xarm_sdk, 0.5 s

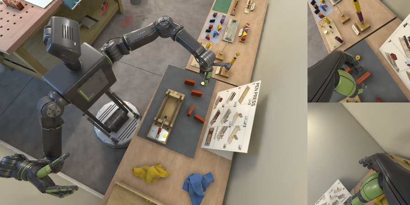R 375 -318 423, 47 88 -9, 88 -47 5, 96, tips 15 -12 123, 21 106 124, 4 106 125, -13 107 122, -28 104 102. L 555 450 197, 26 -34 -90, 17 -91 39, 26, tips 16 -26 124, 24 -68 125, 6 -67 125, -10 -41 66, -21 -39 60. Base. Camera 621 -127 1030, -26 30 -92, 79 61 -2
right.set_servo_cartesian([374.8, -318.5, 423.1, 151.6, -84.2, 90.1])
right.set_gripper_position(850)
right.move_thumb(15.0, -12.0, 123.1)
right.move_index(21.1, 105.6, 124.2)
right.move_middle(4.0, 106.3, 125.3)
right.move_ring(-12.5, 106.7, 121.6)
right.move_little(-28.1, 104.4, 102.2)
left.set_servo_cartesian([554.9, 449.5, 197.4, 156.7, -10.4, 15.1])
left.set_gripper_position(231)
left.move_thumb(15.6, -26.4, 124.4)
left.move_index(24.0, -67.7, 125.2)
left.move_middle(6.2, -67.3, 125.1)
left.move_ring(-9.6, -40.5, 66.0)
left.move_little(-21.2, -38.8, 59.7)
base.move(0.0, 0.0, 0.0)

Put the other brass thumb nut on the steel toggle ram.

left.set_servo_cartesian([524.9, 527.0, 226.7, 177.0, -8.2, 15.0])
left.set_gripper_position(233)
left.move_thumb(15.4, -26.2, 124.4)
left.move_middle(6.0, -66.6, 124.9)
left.move_ring(-9.7, -40.6, 65.8)
left.move_little(-21.0, -38.7, 59.7)
